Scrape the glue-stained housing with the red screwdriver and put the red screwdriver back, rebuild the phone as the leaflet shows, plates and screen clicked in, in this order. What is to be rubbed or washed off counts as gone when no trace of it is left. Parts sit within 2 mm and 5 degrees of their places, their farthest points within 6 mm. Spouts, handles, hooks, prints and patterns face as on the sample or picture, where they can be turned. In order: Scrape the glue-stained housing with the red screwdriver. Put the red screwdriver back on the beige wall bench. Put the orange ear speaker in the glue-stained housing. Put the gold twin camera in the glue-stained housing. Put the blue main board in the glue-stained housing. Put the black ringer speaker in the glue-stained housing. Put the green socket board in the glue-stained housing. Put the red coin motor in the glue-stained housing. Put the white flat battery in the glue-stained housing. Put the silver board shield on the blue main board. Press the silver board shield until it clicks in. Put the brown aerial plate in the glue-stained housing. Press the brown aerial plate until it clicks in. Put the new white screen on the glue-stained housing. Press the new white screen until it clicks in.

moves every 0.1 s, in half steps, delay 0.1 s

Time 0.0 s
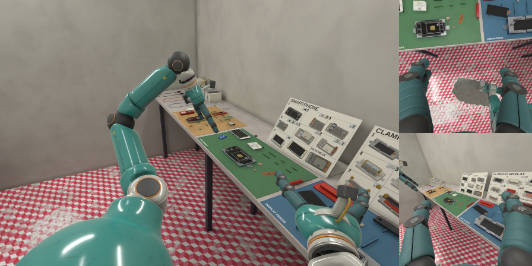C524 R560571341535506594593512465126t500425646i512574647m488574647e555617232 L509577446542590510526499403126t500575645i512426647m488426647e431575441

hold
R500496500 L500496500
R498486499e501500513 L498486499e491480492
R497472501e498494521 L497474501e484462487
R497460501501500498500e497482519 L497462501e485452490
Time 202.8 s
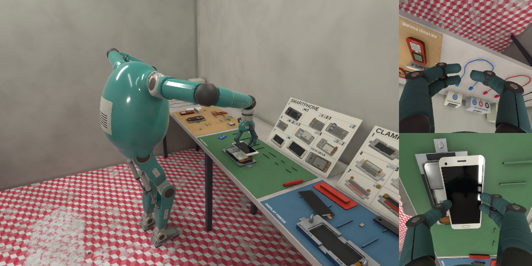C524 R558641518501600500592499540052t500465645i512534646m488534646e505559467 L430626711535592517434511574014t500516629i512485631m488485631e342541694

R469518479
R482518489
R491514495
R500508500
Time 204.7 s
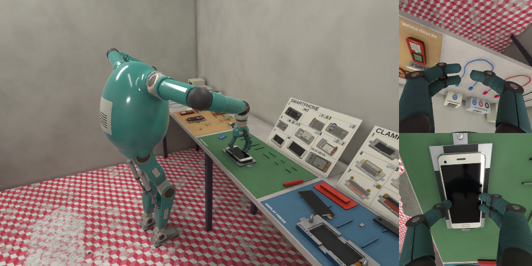C524 R553645514502600501591498541052t500465645i512534646m488534646e501561464 L430626711535592517434511574014t500516629i512485631m488485631e342541694

hold
Rt500504500i500498500m500497500
Rt500499500i500501500m500501500
Rt500497500i500504500m500503500
Rt500496500m500504500
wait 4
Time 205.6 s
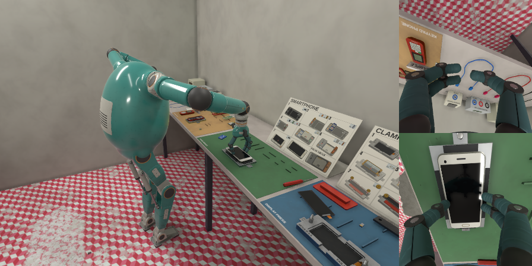C524 R553645514501600501591498541059t500462645i512537646m488537646e501561464 L430626711535592517434511574014t500516629i512485631m488485631e342541694

R500498500
R500494500t500504500i500496500m500496500
R500494500t500505500
Ri500495500m500495500
Rt500505500i500496500m500496500
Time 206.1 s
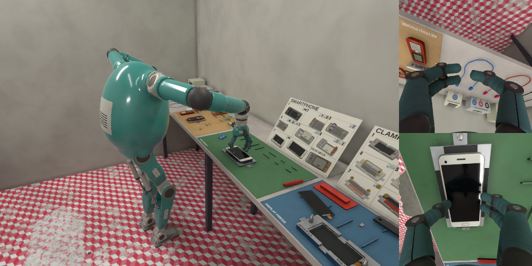C524 R553644514502600501591498541051t500466645i512534646m488534646e501561464 L430626711535592517434511574014t500516629i512485631m488485631e342541694

Rt500504500i500496500m500496500
Rt500502500i500499500m500499500
Rt500505499i500496500m500496500
Rt500501500i500499500m500499500
Rt500504500i500497500m500497500
Rt500499501i500499501m500499501
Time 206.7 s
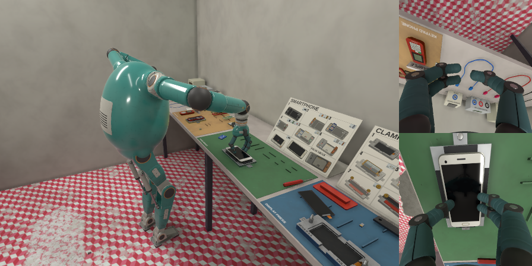C524 R553644514502600501591498541040t500472645i512529646m488529646e501561464 L430626711535592517434511574014t500516629i512485631m488485631e342541694

hold
R500502500
R500504500t500499500
R500506500
R500508500
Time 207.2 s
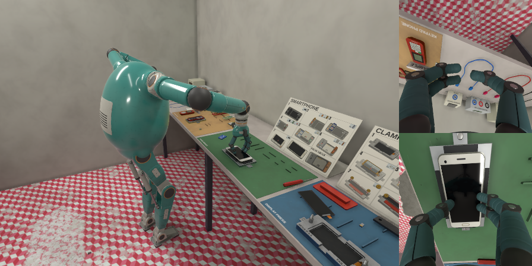C524 R553645514502600501591498541042t500470646i512528647m488529647e501561464 L430626711535592517434511574014t500516629i512485631m488485631e342541694

R500512500m500501500
R500514500i500501500
R497516499i500501500m500501500
R497518499i500502500m500502500
